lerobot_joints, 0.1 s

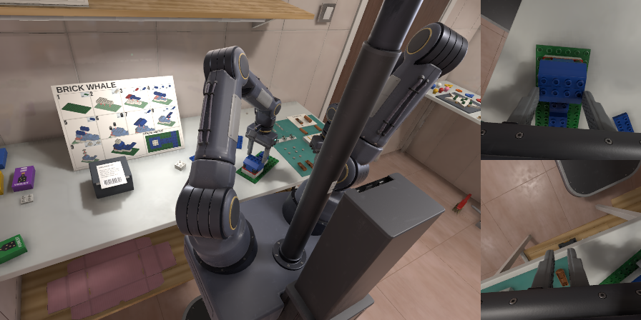R joints -12 0 -42 141 -33 34 16, 231 -330 921, 0 0 -100, 32 95 0, 17. L joints -40 65 10 81 -29 54 2, 396 -162 883, 0 1 -100, 90 43 0, 59. Torso joints 537. Base. Camera -280 375 1551, 64 -44 -63, -47 -87 13
{"right_j1.pos": -12.0, "right_j2.pos": -0.5, "right_j3.pos": -42.1, "right_j4.pos": 140.7, "right_j5.pos": -33.0, "right_j6.pos": 33.7, "right_j7.pos": 15.5, "right_grip.pos": 16, "left_j1.pos": -40.0, "left_j2.pos": 64.5, "left_j3.pos": 9.7, "left_j4.pos": 80.8, "left_j5.pos": -28.8, "left_j6.pos": 54.1, "left_j7.pos": 1.8, "left_grip.pos": 53, "t1.pos": 536.7, "forward.pos": 0.0, "left.pos": 0.0, "turn_left.pos": 0.0}

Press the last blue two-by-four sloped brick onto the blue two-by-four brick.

{"right_j1.pos": -12.0, "right_j2.pos": -0.5, "right_j3.pos": -42.1, "right_j4.pos": 140.7, "right_j5.pos": -33.1, "right_j6.pos": 33.8, "right_j7.pos": 15.6, "right_grip.pos": 16, "left_j1.pos": -39.9, "left_j2.pos": 64.4, "left_j3.pos": 9.7, "left_j4.pos": 81.0, "left_j5.pos": -28.8, "left_j6.pos": 53.8, "left_j7.pos": 1.8, "left_grip.pos": 65, "t1.pos": 537.2, "forward.pos": 0.0, "left.pos": 0.1, "turn_left.pos": 0.0}
